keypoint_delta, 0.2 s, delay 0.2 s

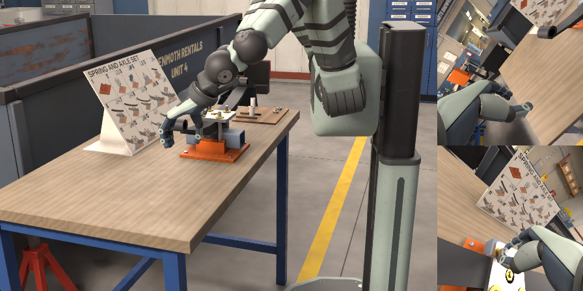R -65 443 1558, -3 100 3, -69 -4 72, 7, tips 14 26 104, 14 53 105, 6 38 52, -9 36 47. L -87 390 1113, 0 100 1, 94 0 -35, 40, tips 37 -22 103, 17 -75 105, 6 -75 107, -11 -74 102. Base. Camera 1388, -1 34 94, 100 3 0

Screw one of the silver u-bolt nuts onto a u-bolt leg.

R501496500507500501491500495t500499500i500502500m500500500r500500500 L500500500495501501504500498t500500500i500501500m500501500r500499500 B500500500
